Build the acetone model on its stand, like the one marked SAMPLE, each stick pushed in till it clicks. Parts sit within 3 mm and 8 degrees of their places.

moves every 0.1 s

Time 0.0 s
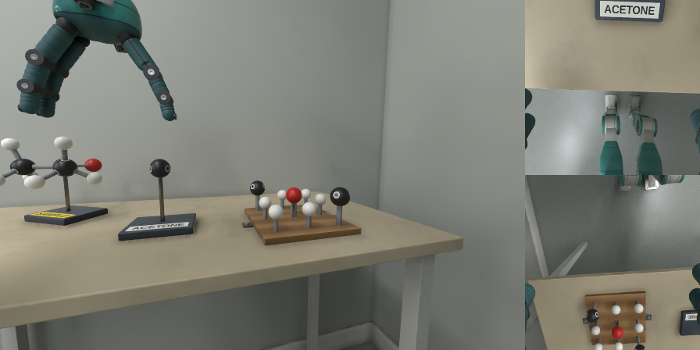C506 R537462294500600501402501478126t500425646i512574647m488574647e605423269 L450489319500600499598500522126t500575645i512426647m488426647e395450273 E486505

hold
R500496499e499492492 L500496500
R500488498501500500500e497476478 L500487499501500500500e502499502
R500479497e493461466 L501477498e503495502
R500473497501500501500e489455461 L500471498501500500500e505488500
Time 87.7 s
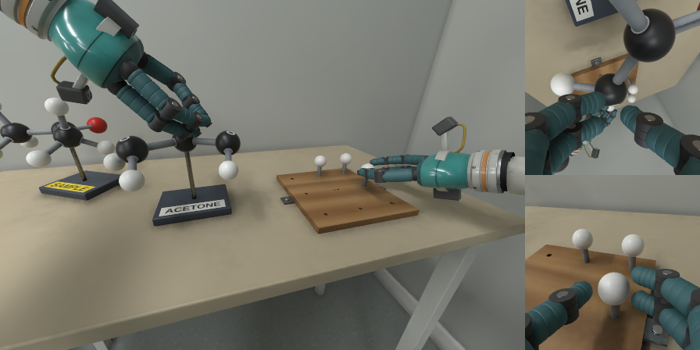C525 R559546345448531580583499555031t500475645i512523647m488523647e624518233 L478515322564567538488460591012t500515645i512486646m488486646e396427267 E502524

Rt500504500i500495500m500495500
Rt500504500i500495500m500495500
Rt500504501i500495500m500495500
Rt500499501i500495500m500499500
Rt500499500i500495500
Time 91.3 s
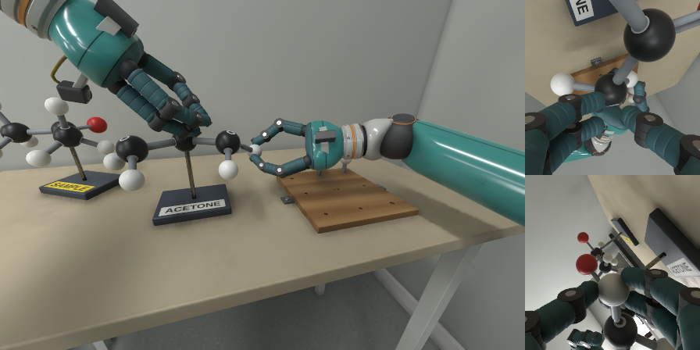C525 R500535341403516519502581441018t500481645i512515647m488517647e585533261 L478515322564567538488460591012t500515645i512486646m488486646e396427268 E502524

R497501497 L503504502
R498501498 L505506503
R498500498 L506508504
R498499497 L506508505
R498498496 L507508504
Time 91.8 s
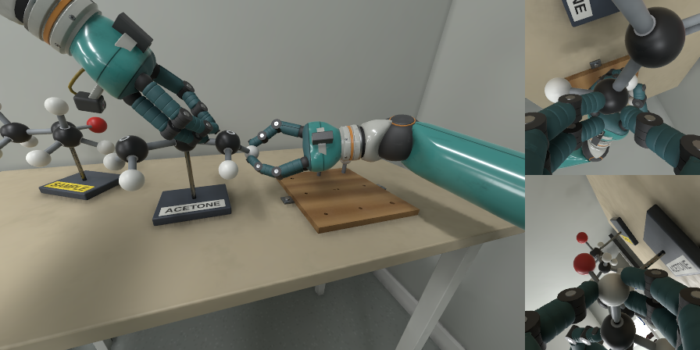C525 R499535340403516520501580441018t500481645i512515647m488517647e586533260 L480518324564567538488460591012t500515645i512486646m488486646e398429271 E502524

R498498497 L507506504
R498497497 L504504503
R497498497 L502503501
hold
hold
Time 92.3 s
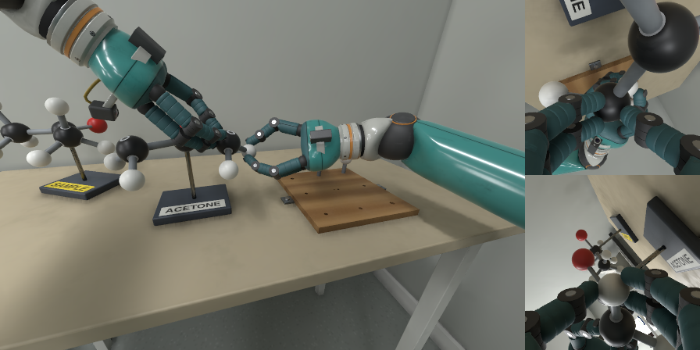C525 R497534338403516520501580441018t500481645i512515647m488517647e586534260 L483521325564567538488460591013t500515645i512486646m488486646e400430274 E502524

L500500501
hold
R500499500t500525489i500481492m500479491
R498498497t500534481i500474487m500472486 L502502503
R497497495t500535480i500473486m500471485 L503503505
R495496493i500472486m500470485 L505504507
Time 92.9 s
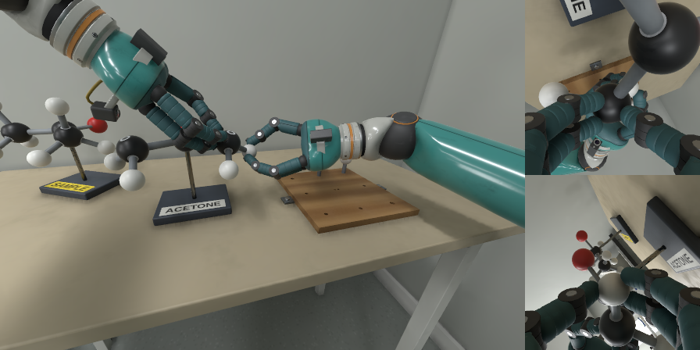C525 R498534338404517521501580441017t500482645i512515646m488516646e587534259 L483521325564568537488461591014t500515645i512485646m488484646e400430274 E502524

R493494491 L506504509m500501501
R491493490 L506504510t500499500i500501500m500502500
R491493489 L506504510502499500500t500496499i500507498m500507498
R491493489
hold
hold
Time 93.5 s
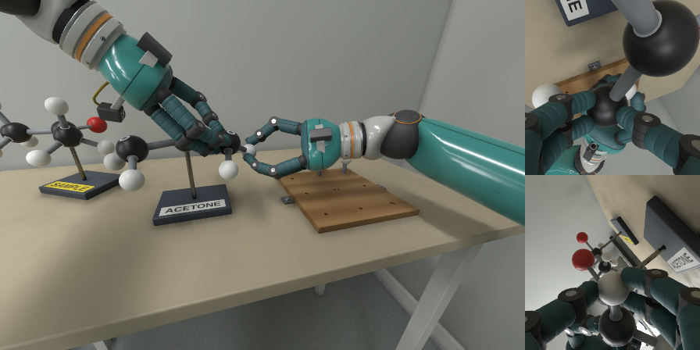C525 R497534337404518522501580441017t500481645i512515646m488516646e588534258 L484522326564568536489461592018t500512643i512478648m488477648e401431275 E502524

R493495493 L503502504t500499500i500505499m500506499
R496497496 L501500500t500501500i500501500m500501500
R498499499 L499498498i500499500m500499500
R500501502 L497496496
R501502503 L495495495
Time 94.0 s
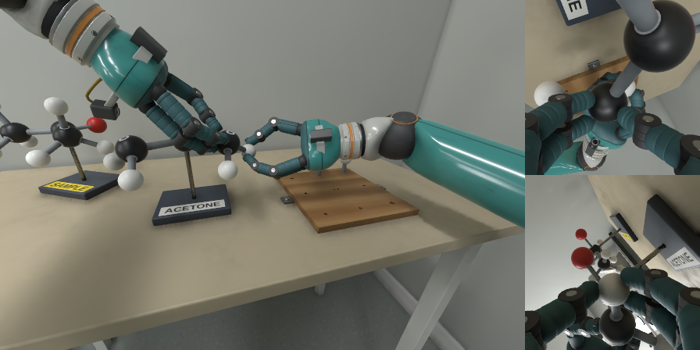C525 R497534337403516520502580441017t500482645i512515646m488516646e586534259 L483521326564567538488460591019t500513643i512477648m488477648e400430274 E502524

R502502504 L495496496t500504501i500502500m500502500
Lt500505501i500503499m500504499
Lt500505502i500504499m500505499
hold
Lt500502501
hold
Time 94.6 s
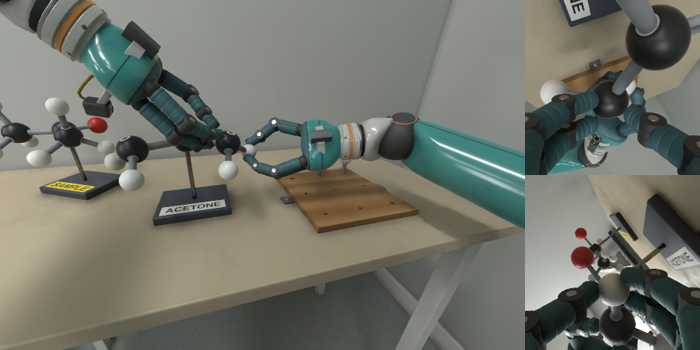C525 R497534338403516519502580441017t500482645i512514646m488516646e586534260 L482520325564567538488460591021t500519645i512481647m488481647e399429273 E502524

Lt500501500
hold
L500500502
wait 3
Rt500519492i500486494m500484494
Rt500501500i500499500m500499500
Rt500499500i500501500m500501500
Rt500497500i500502500m500502500
hold
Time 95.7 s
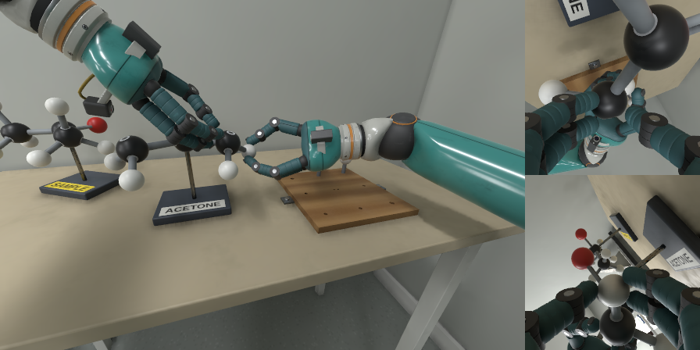C525 R498534338403516519502580441022t500479645i512516647m488519647e586534260 L482520325564567538488460591021t500519645i512481647m488481647e399429273 E502524

hold
Ri500501500m500499499
Rt500501500
R501500501t500495500i500509500m500506499
R502500500t500494500i500509500m500508499 L499499499
R506499499i500508500m500508499 L496496497
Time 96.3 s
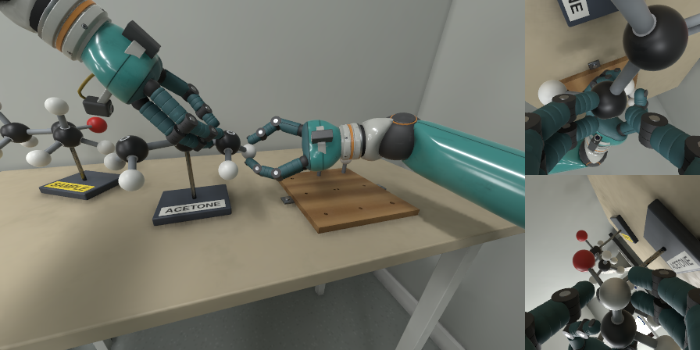C525 R498534338403516520501580441032t500475645i512523647m488525646e586534260 L481519325564567538488460591021t500519645i512481647m488481647e399429272 E502524

R511498497m500503500 L492492495
R516498497 L491490495t500508500i500493499m500492499
R519498498502500499500 L491490497t500512500i500489499m500489499
R521499499507500495500m500499500 L493490504500501499500i500490500m500490500
R524500502515501491500 L496489516500502499500
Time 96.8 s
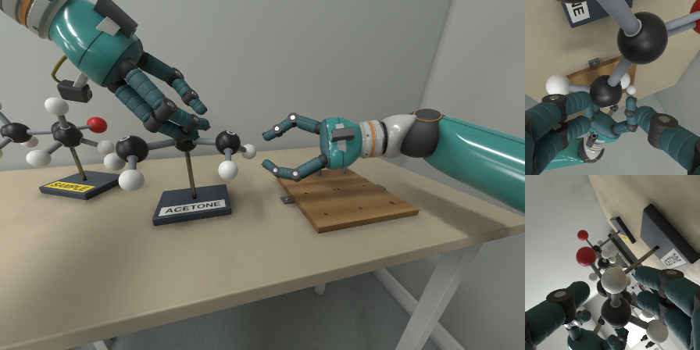C525 R507533337404519521504583444038t500472645i512527647m488528646e592533257 L477514324564567538488460591039t500529646i512473646m488473646e394427267 E502524

R530501505523501486500 L497487529499502499500
R537502507530501481500 L498484539i500499500
R541503509535502478500 L498482545
R543504510537502476500 L498482547
R544504511537502474500 L498484543501499501500
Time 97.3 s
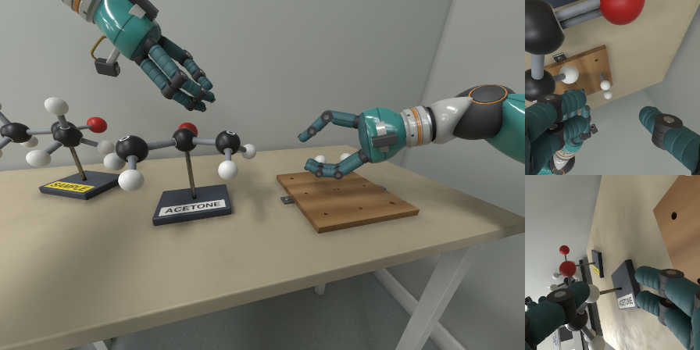C525 R524535341413534536532594488038t500472645i512527647m488528646e604529251 L476507341566566536490461591044t500531645i512470647m488471647e395433272 E502524

R544504512536502474500 L499488535501498501500
R543506512535502474500e522492481 L500493524501498501500
R542507513535501472500 L500496513500498501500
R538508514535500472500 L500498505
R534511516535500472500
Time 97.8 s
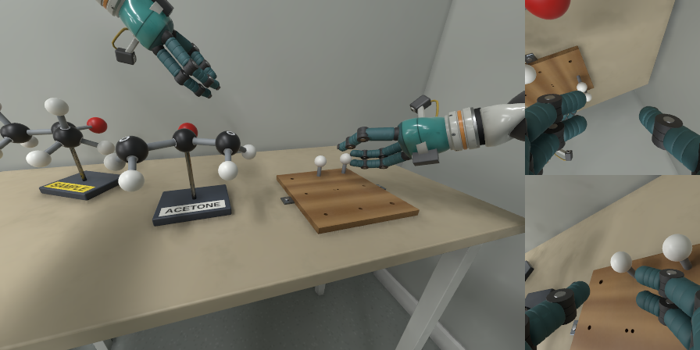C525 R548538348434541563573556540038t500472645i512527647m488528646e615526241 L476502355563567538488460591044t500531645i512470647m488471647e400434276 E502524

R527513517531500474500
R518513517525499478500 L500500500
R509510514517499485500
R503507510509500492500
R499504506504500496500
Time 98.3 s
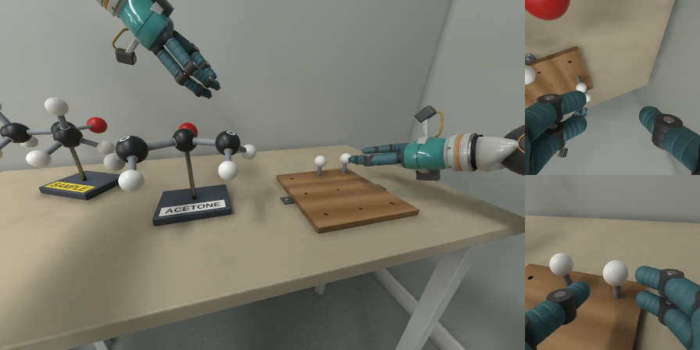C525 R559543356447531579583502555038t500472645i512527647m488528646e614528239 L476502355563567538488460591044t500531645i512470647m488471647e400434276 E502524

R498502503
hold
R500500501
hold
R500500500
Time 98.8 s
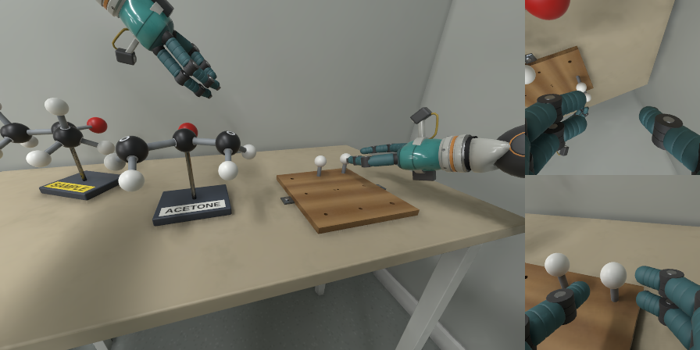C525 R559544357448531579583500555038t500472645i512527647m488528646e613528240 L476502355563567538488460591044t500531645i512470647m488471647e400434276 E502524

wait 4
L500500499
hold
hold
hold
R499501502
R498502504
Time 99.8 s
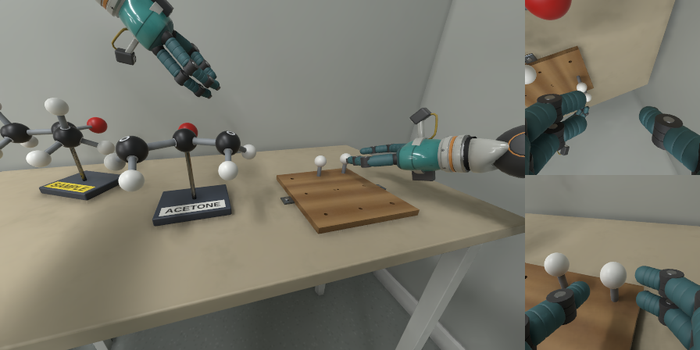C525 R558544358448531579583500555038t500472645i512527647m488528646e613528240 L476502355563567538488460591044t500531645i512470647m488471647e400433276 E502524

R495503507
R493504509
R492504511
R492504511t500504500i500496500m500496500
R494503508i500495500
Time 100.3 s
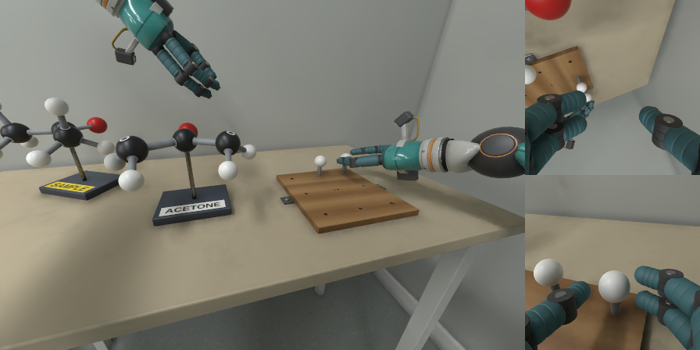C525 R555546363448531579583500555035t500474645i512525647m488526646e609529245 L476502355563567538488460591044t500531645i512470647m488471647e400433276 E502524

R497502505t500504500i500495500m500496500
Rt500504500i500495500m500496500
Rt500504500i500495500m500496500
Rt500504500i500495500m500496500
Rt500504500i500495500m500496500
